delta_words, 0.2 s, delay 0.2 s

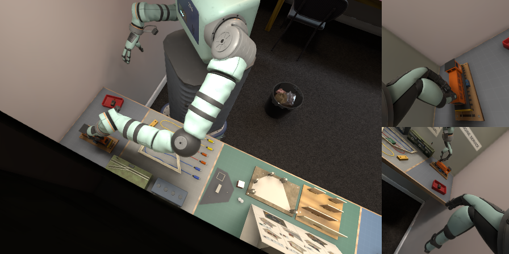R -231 809 727, 0 100 0, -65 0 -76, 81, tips 13 -10 103, 18 89 104, 3 90 105. L -337 846 313, 0 100 0, 100 0 6, 8, tips 18 -28 104, 16 -49 105, 2 -47 105. Base. Camera 932, 5 92 40, 100 -6 0

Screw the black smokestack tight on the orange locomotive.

R right 0 tipaway 0 L up 1 cw 1 open 1t500501500i500499500m500499500 B500500500
